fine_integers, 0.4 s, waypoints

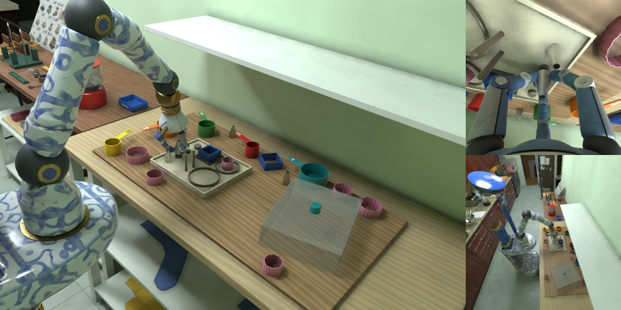R 501 49 923, 21 5 -98, 14 99 8, 24, tips 0 -20 146, 17 10 146, -17 9 146. Base. Camera -218 -804 1585, 65 55 -52, 68 -73 6
50064,4946,92279,2151,29211,926,2358,0,-2026,14566,1727,963,14566,-1699,923,14586,0,0,0

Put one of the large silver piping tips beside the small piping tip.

50065,4952,91434,2152,29206,942,906,0,-1350,14307,812,446,14127,-655,369,14097,6,1,0
